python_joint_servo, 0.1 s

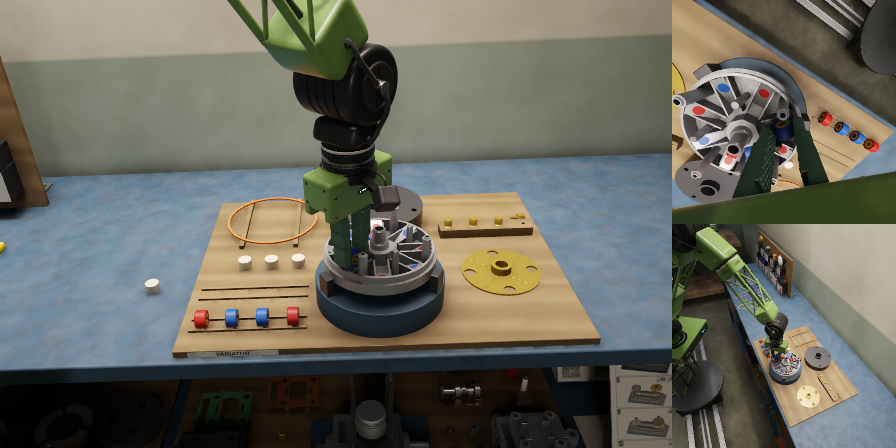R joints 8 30 112 0 38 94, 756 -104 102, 0 0 -100, -98 21 0, 23. Torso joints 577. Base. Camera 218 -441 538, 71 48 -51, 54 -84 -4
arm.servo_j([0.147, 0.526, 1.960, -0.004, 0.656, 1.642])
arm.gripper.move(0.023)
torso.move(0.577)
base.move(0.000, 0.000, 0.000)

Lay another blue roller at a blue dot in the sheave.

arm.servo_j([0.147, 0.530, 1.963, -0.004, 0.649, 1.641])
arm.gripper.move(0.000)
